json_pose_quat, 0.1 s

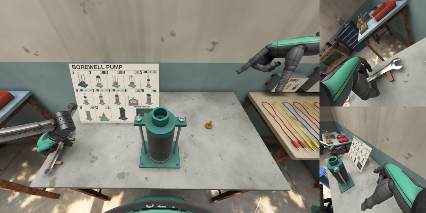R 406 -288 343, -31 45 -84, 82 57 1, 70, tips 15 -12 123, 16 101 125, 7 44 74, -10 41 66, -21 39 60. L 337 439 28, -2 8 -100, 11 -99 -8, 16, tips 17 -25 106, 17 -69 107, 6 -43 75, -10 -40 66, -21 -39 59. Base. Head 0 45. Camera 99 0 553, 68 0 -74, 0 -100 0
{"right": {"position": [0.406, -0.288, 0.343], "rotation": [0.250, -0.442, -0.851, -0.134], "gripper": 0.070, "thumb": [0.015, -0.012, 0.123], "index": [0.016, 0.101, 0.125], "middle": [0.007, 0.044, 0.074], "ring": [-0.010, 0.041, 0.066], "little": [-0.021, 0.039, 0.060]}, "left": {"position": [0.337, 0.439, 0.028], "rotation": [0.040, -0.998, -0.055, 0.006], "gripper": 0.016, "thumb": [0.017, -0.025, 0.106], "index": [0.017, -0.069, 0.107], "middle": [0.006, -0.043, 0.075], "ring": [-0.010, -0.040, 0.066], "little": [-0.021, -0.039, 0.059]}, "base": [0.000, 0.000, 0.000], "head": [0.002, 0.786]}

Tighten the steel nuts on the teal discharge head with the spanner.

{"right": {"position": [0.406, -0.287, 0.343], "gripper": 0.069, "index": [0.016, 0.106, 0.123], "little": [-0.021, 0.039, 0.059]}, "left": {"position": [0.339, 0.439, 0.028], "rotation": [0.042, -0.998, -0.048, 0.005]}, "head": [0.001, 0.784]}
